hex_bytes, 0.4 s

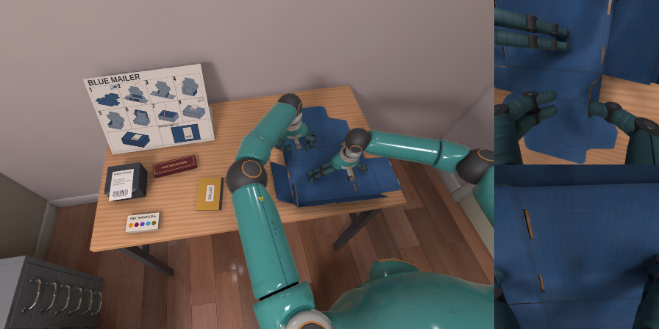R 295 883 482, -2 100 4, -99 -1 -12, 126, tips 0 -102 125, 12 103 128, -12 106 126. L 143 806 555, 20 98 2, -98 20 -10, 41, tips 0 23 128, 12 -35 134, -12 -34 134. Base. Camera 880, -4 85 52, 100 5 0

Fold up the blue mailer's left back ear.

8008008008008008000008008008008008008008007E580E80762D93D946813800A0880085E81D8008008008008008007FF802802
